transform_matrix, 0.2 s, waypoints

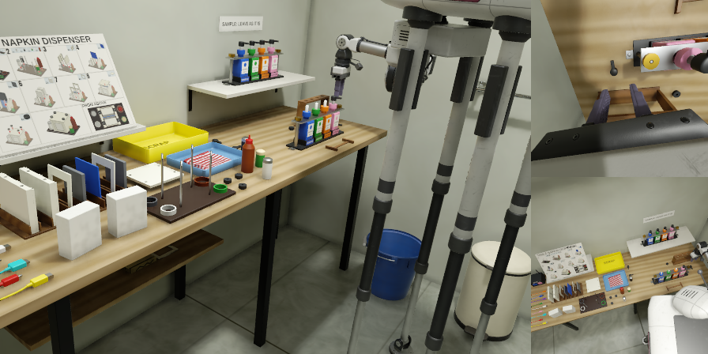R 761 -257 159, 0 1 -100, -42 91 0, 36. Base. Camera -704 1291 581, 72 -58 -38, -60 -80 8
matrix: -0.908 -0.419 0.002 0.761 -0.419 0.908 0.006 -0.257 -0.005 0.005 -1.000 0.159; gripper: 0.036
base: 0.000 0.000 0.000

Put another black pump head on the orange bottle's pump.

matrix: -0.899 -0.438 0.008 0.770 -0.438 0.899 0.003 -0.270 -0.008 -0.001 -1.000 0.107
